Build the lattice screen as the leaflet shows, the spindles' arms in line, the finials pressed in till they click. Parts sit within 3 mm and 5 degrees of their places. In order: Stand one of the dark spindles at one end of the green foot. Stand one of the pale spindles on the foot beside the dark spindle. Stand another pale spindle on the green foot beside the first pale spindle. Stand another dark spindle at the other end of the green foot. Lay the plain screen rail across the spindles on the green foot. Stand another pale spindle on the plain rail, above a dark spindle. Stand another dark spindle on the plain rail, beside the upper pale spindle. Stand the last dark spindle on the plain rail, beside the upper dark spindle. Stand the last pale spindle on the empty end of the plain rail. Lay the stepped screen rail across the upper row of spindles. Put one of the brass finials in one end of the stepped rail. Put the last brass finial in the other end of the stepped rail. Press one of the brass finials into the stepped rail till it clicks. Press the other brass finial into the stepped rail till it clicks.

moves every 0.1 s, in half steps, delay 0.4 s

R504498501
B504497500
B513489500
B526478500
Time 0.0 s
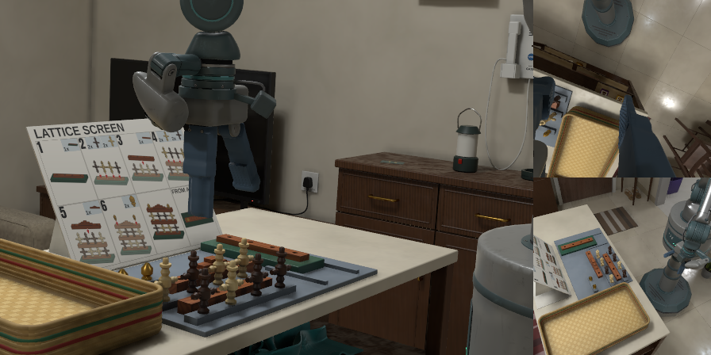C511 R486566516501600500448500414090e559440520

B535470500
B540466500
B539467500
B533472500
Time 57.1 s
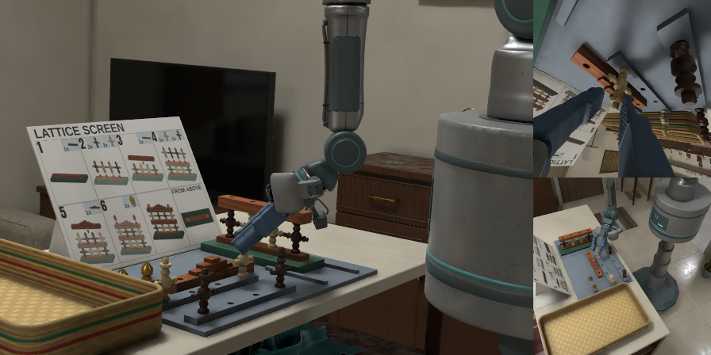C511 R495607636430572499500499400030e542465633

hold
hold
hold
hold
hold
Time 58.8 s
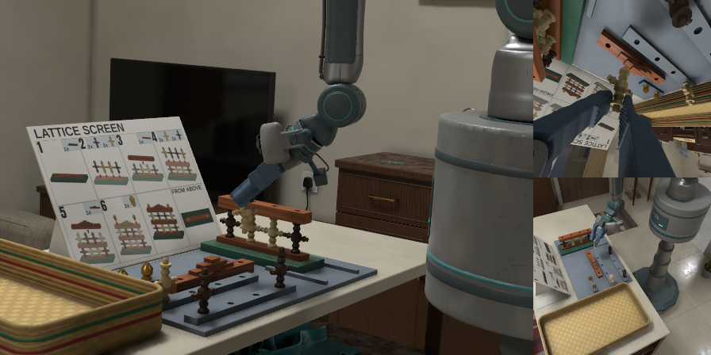C511 R493584641434572521469499405016e542444622

R485464571503538499500
R484462573503538499500
R485462571502538501500
R485462571502540501500
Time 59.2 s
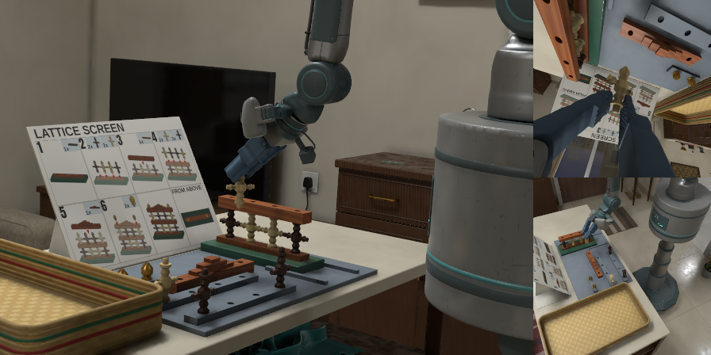C511 R490576656442572538444499417016e542436616

R487464570500540500500
R488466568501538498500
R488472566503538499500
R492482561502538501500
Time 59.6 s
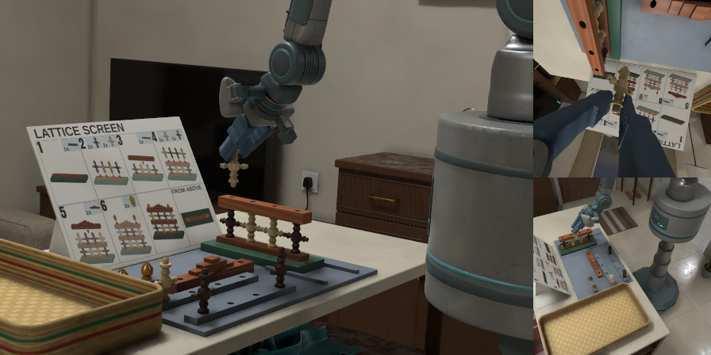C511 R487568671455572553423499436016e541433612

R500496555502538501500
R507512549502538501500
R514534539500538500500
R520554530500538500500
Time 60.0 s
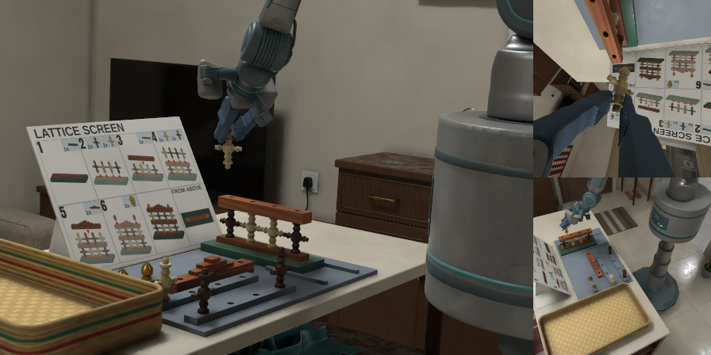C511 R484563686473572564408500461016e539434611

R521558520500532500500
R515550511502520501500
R511532504502510501500
hold
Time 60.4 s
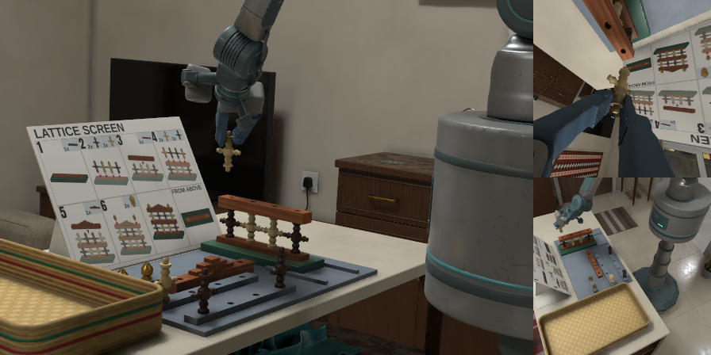C511 R485568697491572569401500487016e534442613

hold
hold
R501498498
R500504500
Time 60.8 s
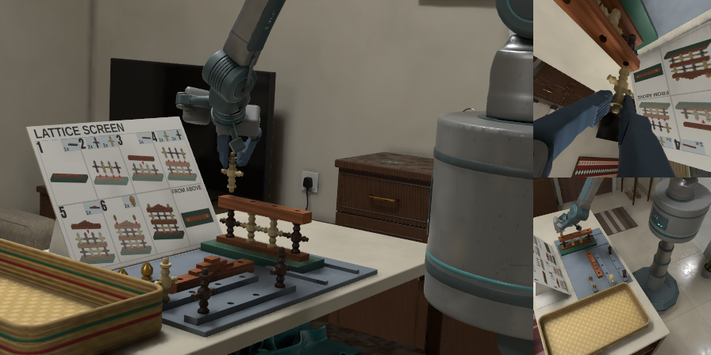C511 R488578699500572570400500501016e530453616

R502512501500498500500
R503518499
R503520497
R501516496
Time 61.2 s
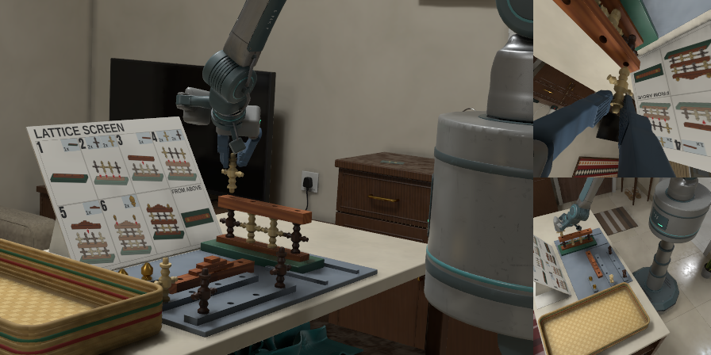C511 R488578699500572570400500501016e530453616

hold
hold
hold
R501498498500500500513
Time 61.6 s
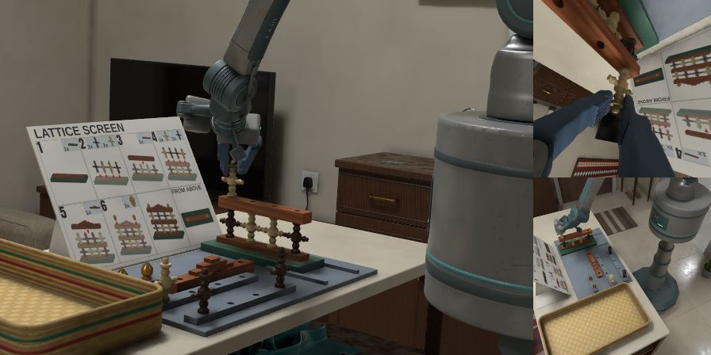C511 R488582700500572569400500500016e529456617

hold
hold
hold
hold
hold
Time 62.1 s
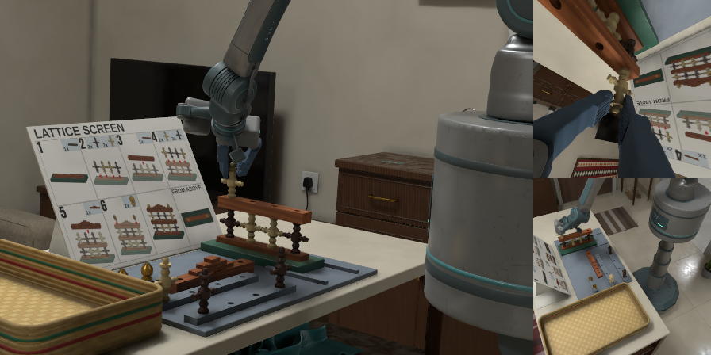C511 R488582700500572570400500500016e529457617

hold
R499498497
R497494495
R496478486502498501500
R494456475502494501500
R487438464500482500500
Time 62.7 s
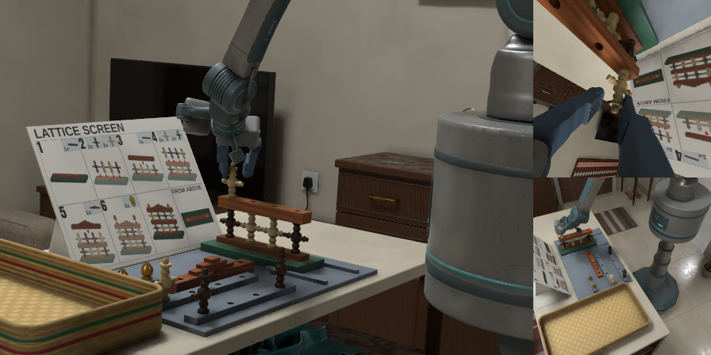C511 R488583700500572569400500500030e529457617

R483436456498472499500
R491456451500466500500
R503482446500464500500
R515506442499464497500
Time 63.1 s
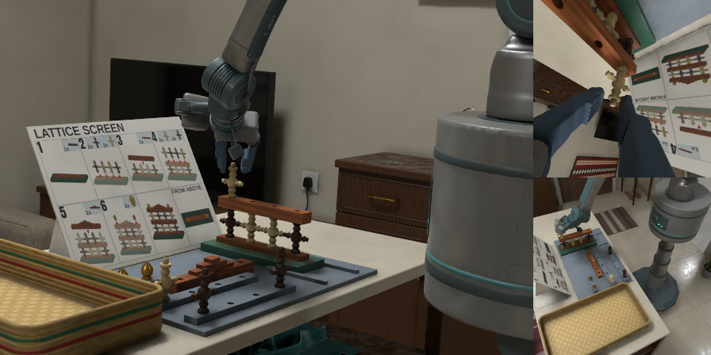C511 R486578698498571570400500498030e529453615

R522516440499464497500
R527524437498464499500
R532526437498462499500
R532528435498462499500
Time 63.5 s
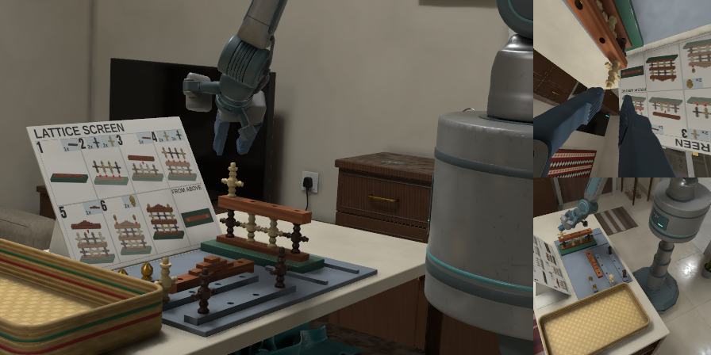C511 R484569688482572568403500475030e533441611

R532530435500462500500
R533530433500462500500
R533530433498462499500
R533530433498464499500
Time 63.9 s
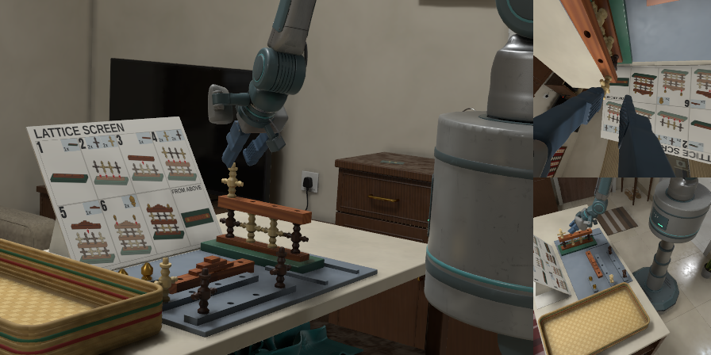C511 R490574675466573560413501450030e537438612

R533530433498464499500
R534530431498462499500
R535528434498462499500
R535530434498462499500
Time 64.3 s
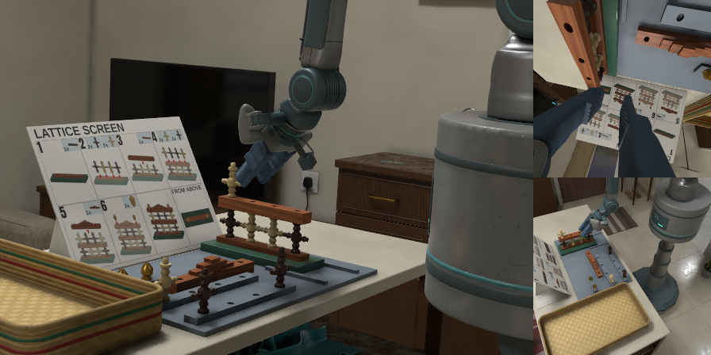C511 R496581661451573548431501428030e540440617

R535530434500462500500
R536530432500464500500
R535530434498464499500
R534528436498464499500
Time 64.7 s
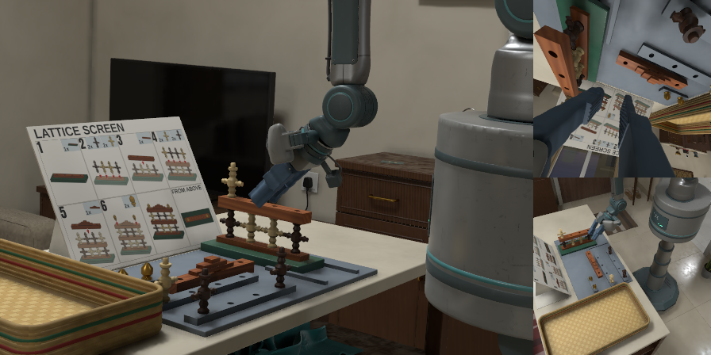C511 R504588647441574532452500412030e543445624

R532526441500466500500
R527520452500474500500
R520514467498482499500
R508504482
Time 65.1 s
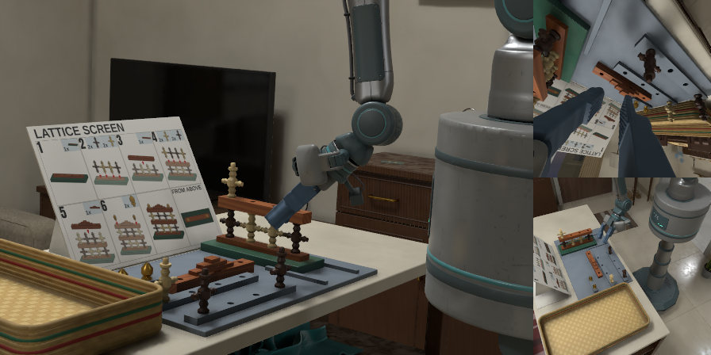C511 R511594633434574515478500403030e547452631

R503500492
hold
hold
R490518499
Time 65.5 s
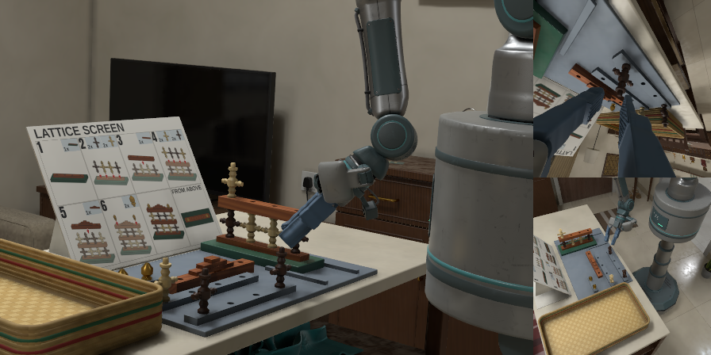C511 R516599623433574501497499400030e551458636

R478536501
R474538502
R478526501
R490512499502500501500
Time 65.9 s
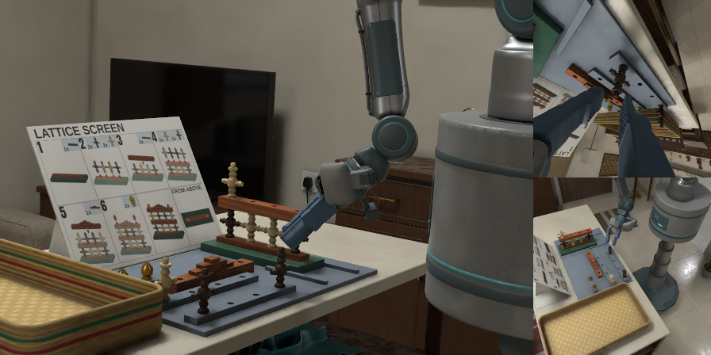C511 R516600622433574500498499400030e551458636

R499502497
R501498498
hold
R499498497500500500470
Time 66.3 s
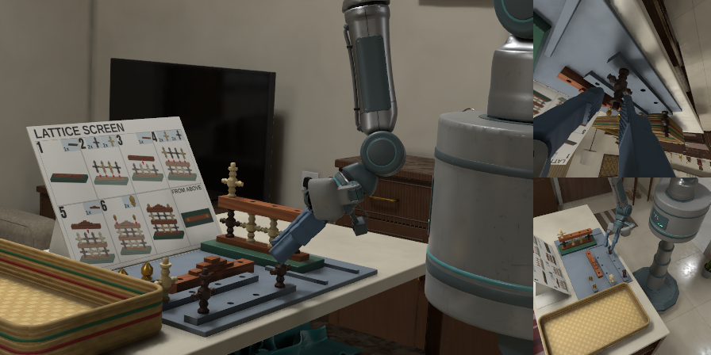C511 R512607623433574500498499400030e546465636

hold
hold
hold
hold
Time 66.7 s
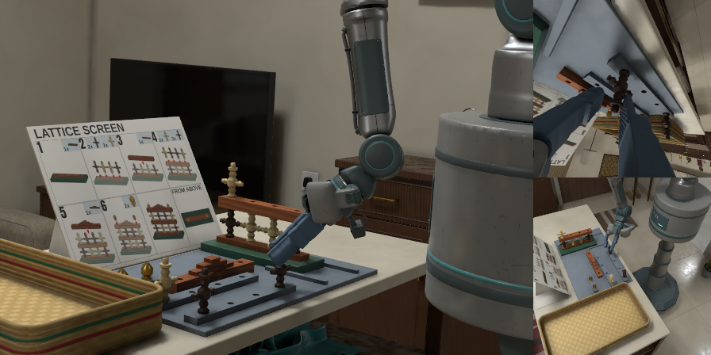C511 R511608623433574501498499400030e546466636

hold
R501494496
R501476496
R501452498500502500500
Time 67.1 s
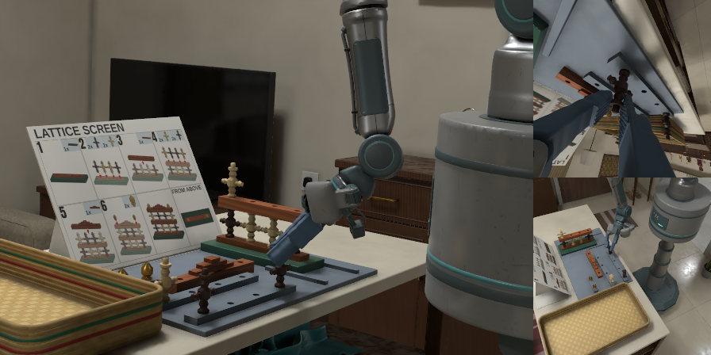C511 R511608623433574500499499400017e546466636

R503428499500514500500
R501416503500528500500
R496418513500536500500
R491430527500538500500
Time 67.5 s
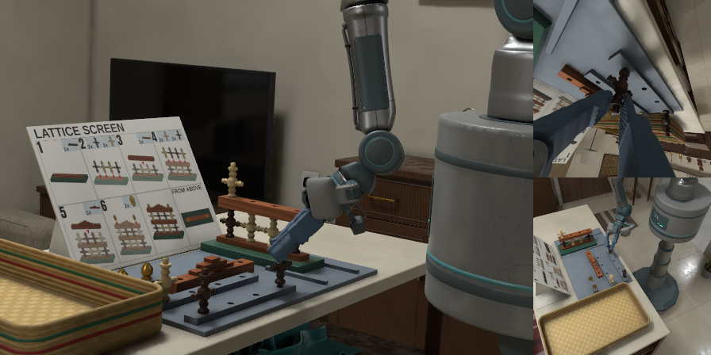C511 R511605623433574501498499400017e546464635

R487442544502538501500
R483450556502538501500
R480456565502538501500
R479460569502538501500
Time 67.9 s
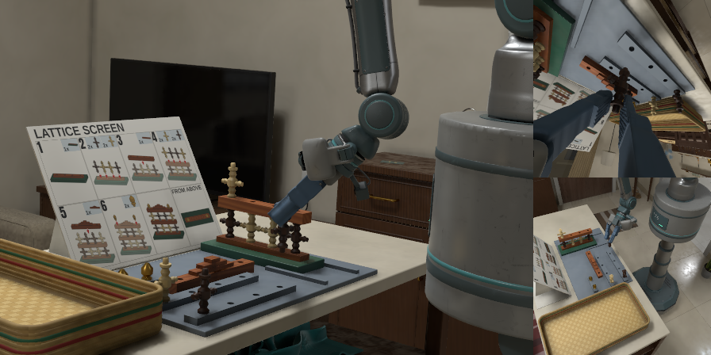C511 R511588625434574514478499403017e545448628

R478462573500538500500
R477464575501538498500
R477464575503538499500
R477462575503538499500
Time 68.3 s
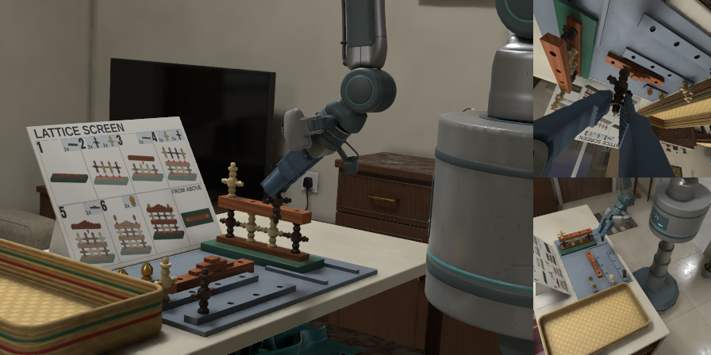C511 R507578638441574532451499413017e544436619

R479462575502540501500
R480462573502540501500
R480466571503538499500
R482468572501538498500
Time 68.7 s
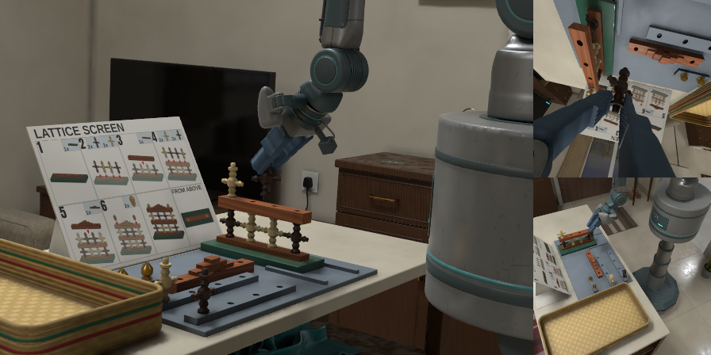C511 R502571655452574548429500429017e544430612

R483476568500538500500
R490486562502538501500
R498502556502538501500
R505520548502538501500
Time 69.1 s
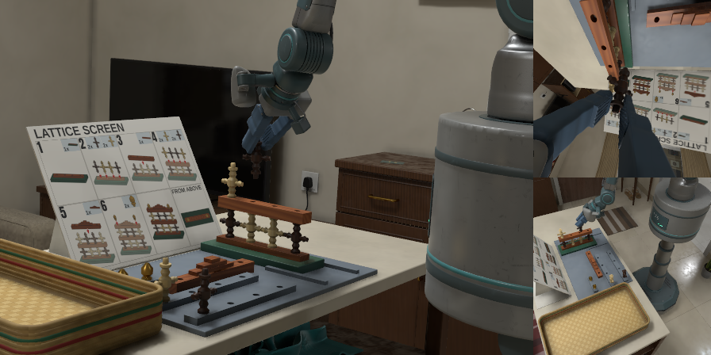C511 R498564671468574559412500453017e543427609

R515544537500538500500
R523560527501534498500
R520558515503524499500
R513544506502514501500
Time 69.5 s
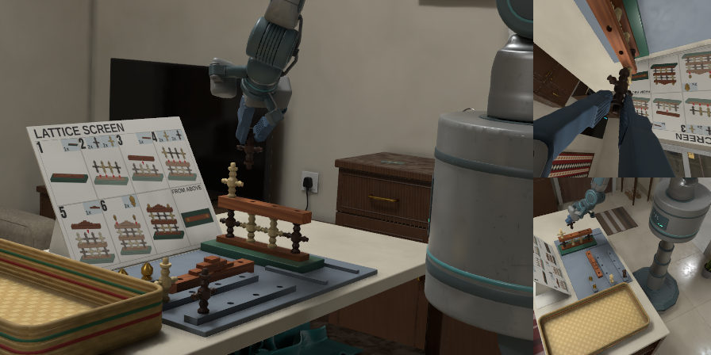C511 R495563685486574566402500479017e540431609

R506522502
R504504499500502500500
hold
R501496496
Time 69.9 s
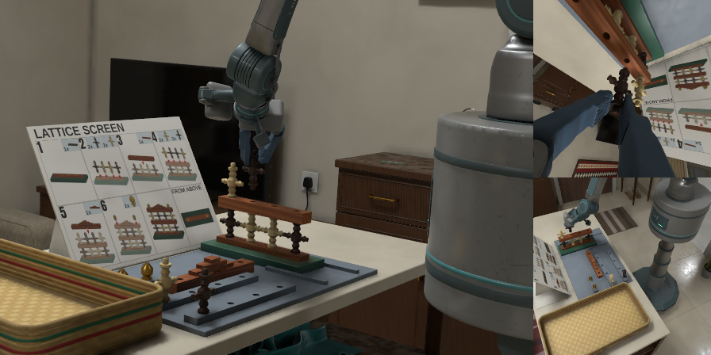C511 R499575690501574568400501500017e534443614

R501500496
R499508497500498500500
R498518499499496502500
R501524498
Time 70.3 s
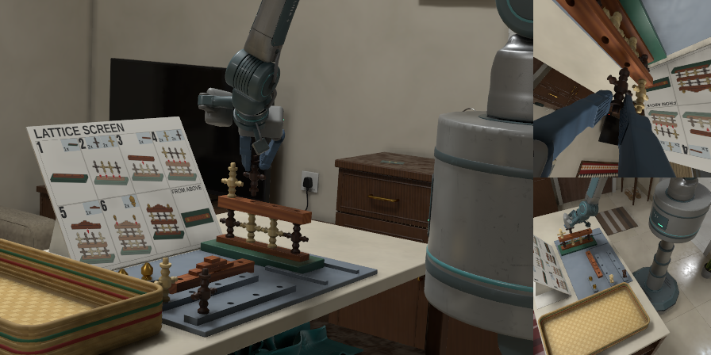C511 R499577691502574568400501502017e533446615

R503522499
R501512496
R501502496
hold
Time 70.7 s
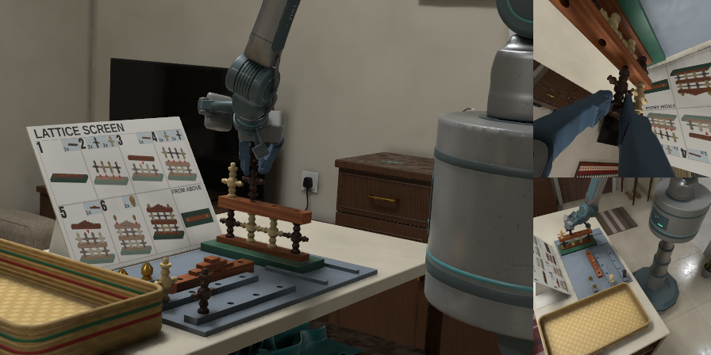C511 R499580691500574567400500500017e532447615

hold
hold
R501498496500500500513
hold
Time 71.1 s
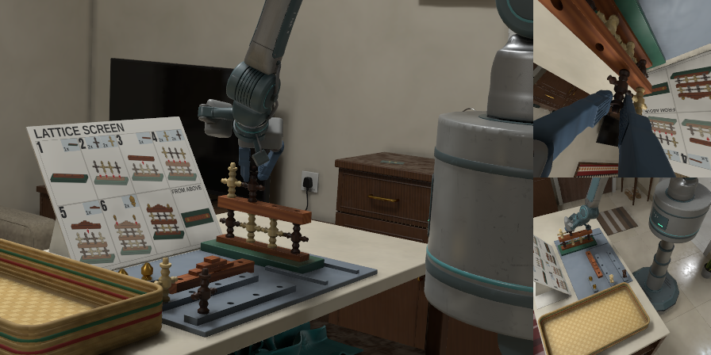C511 R499583691500574567400500500017e532450616

hold
hold
R501496498
R499496497
R494486492
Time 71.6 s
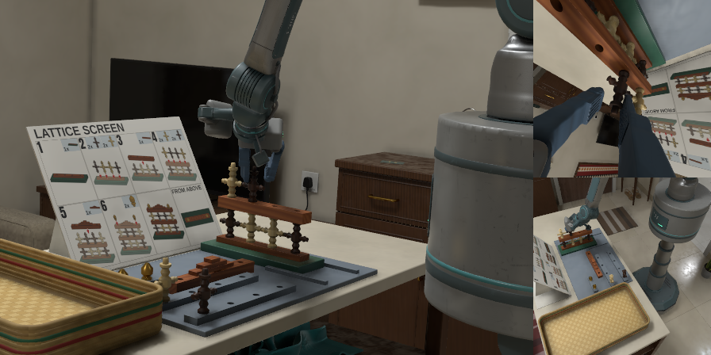C511 R499583691500574567400500500030e531450616

R494466481500496500500
R487454462502488501500
R478452446502476501500
R476468435500468500500
R480490428500464500500
